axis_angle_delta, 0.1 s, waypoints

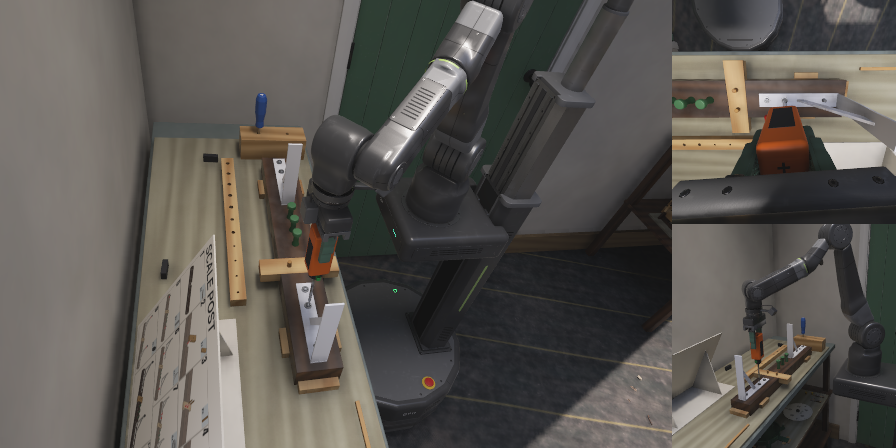R 449 283 253, -1 0 -100, -8 100 0, 42. Base. Camera 645 829 871, -27 -67 -69, -96 21 17

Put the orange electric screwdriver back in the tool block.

position: 0.0 0.0 0.6; rotation: 0.19 -0.16 -0.97 0.8; gripper: 3.2
base: 0.0 0.0 0.0
